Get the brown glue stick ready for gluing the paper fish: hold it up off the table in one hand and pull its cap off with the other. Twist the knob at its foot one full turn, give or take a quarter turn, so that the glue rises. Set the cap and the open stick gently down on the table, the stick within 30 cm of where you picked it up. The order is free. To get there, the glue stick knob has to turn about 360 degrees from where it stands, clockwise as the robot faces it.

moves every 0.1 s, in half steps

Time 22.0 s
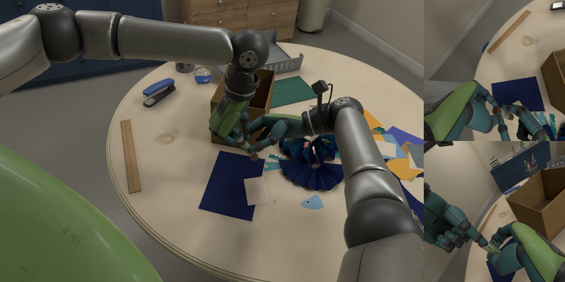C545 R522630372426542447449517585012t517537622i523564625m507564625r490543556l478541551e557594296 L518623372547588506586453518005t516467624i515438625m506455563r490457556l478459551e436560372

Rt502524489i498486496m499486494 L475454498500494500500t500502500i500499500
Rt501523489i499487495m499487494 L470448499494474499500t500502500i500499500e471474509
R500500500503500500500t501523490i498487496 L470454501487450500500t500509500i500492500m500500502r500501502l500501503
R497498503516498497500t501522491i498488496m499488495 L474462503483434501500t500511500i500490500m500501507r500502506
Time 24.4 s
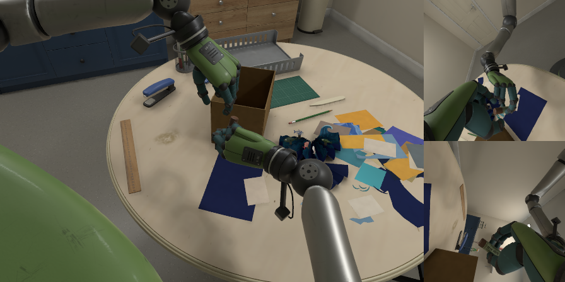C545 R512624375485525596402481489012t517537623i523565625m506564625r490543556l478541551e549627252 L505602376504599515419495559021t515479624i515428625m506456574r490460566l479461559e403557374

R488498502554502468500 L510508502492466499500
R491498502541502474500 L510506500492466499500
R496500501527502483500 L510506500492466499500e494492499
R497500500515500490500 L508506501493466501500
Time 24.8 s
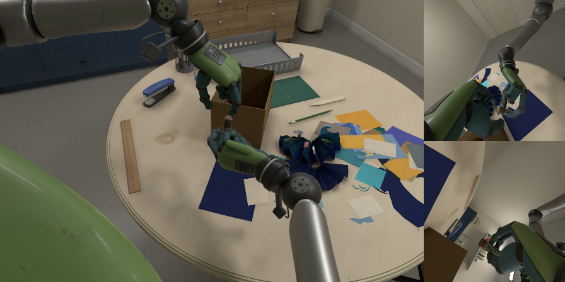C545 R510623375489500599401501489012t517537623i523565625m506564625r490543556l478541551e542631249 L507603376501600509407498536021t515479624i515428625m506456574r490460566l479461559e401557374

L508506504493468501500
R500500500500500500500 L510506502492466499500
L508508501492466499500
L508506501494470499500
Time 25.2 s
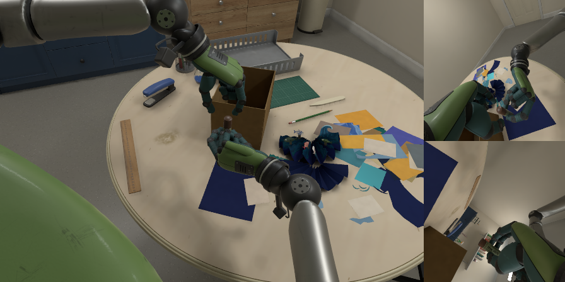C545 R510623375489500599401501489012t517537623i523565625m506564625r490543556l478541551e541631248 L508605376500600503401499512021t515479624i515428625m506456574r490460566l479461559e401557374

L507506502494474499500
L504502502497484500500
hold
hold
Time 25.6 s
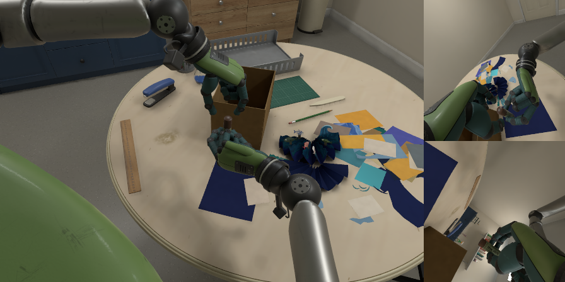C545 R510623375489500599401501489012t517537623i523565625m506564625r490543556l478541551e541631248 L509605376500600501400500502021t515479624i515428625m506456574r490460566l479461559e401557374

L500500500
L502504499t500498500i500502500
L506518501501500504500t500496500i500504500
L508532504504500507500
L508538504505500506500t499497500i499504500
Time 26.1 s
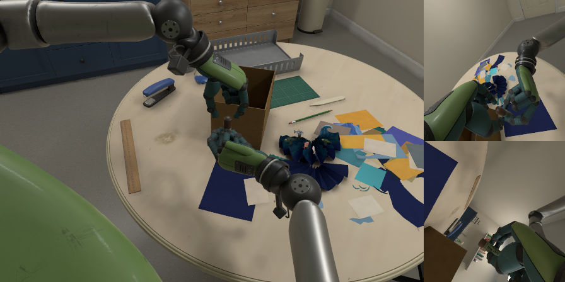C545 R510623375489500599401501489012t517537623i523565625m506564625r490543556l478541551e541631248 L510609377497600502400497502017t516475624i516431625m507456574r490460566l479461559e403558374

L504534502t499497500i499504500
L500520500t500497500i500504500
L500510500t500497500i500505500e501496502
Lt500497500i500505500
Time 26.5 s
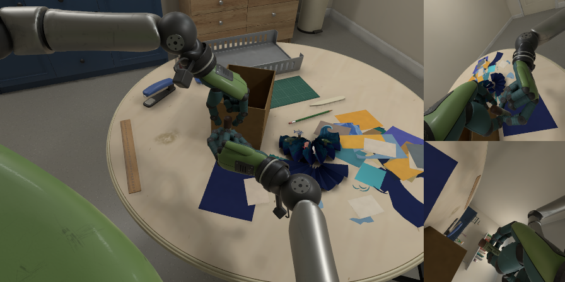C545 R510623375489500599401501489012t517537623i523565625m506564625r490543556l478541551e541631248 L511614377496600503400496502011t515472624i515435625m507456574r490460566l479461559e404559374

Rt501522490 Lt500497500i500505500
Rm499489495 Lt500497500i500501500
Ri499491497 Lt500497501i500499500
Lt500497501
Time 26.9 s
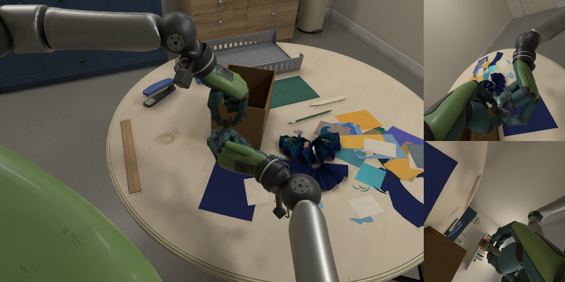C545 R510623375489500599401501489012t517537622i524565625m506564625r490543556l478541551e541631249 L511614377496600503400496502007t515469624i515437626m507456574r490460566l479461559e404559374

Lt500495500
Lt500494498i501507498
Lt501482493i503519493m500500498r500500498l500500498
Lt503472488i505530487m500500497r500500497
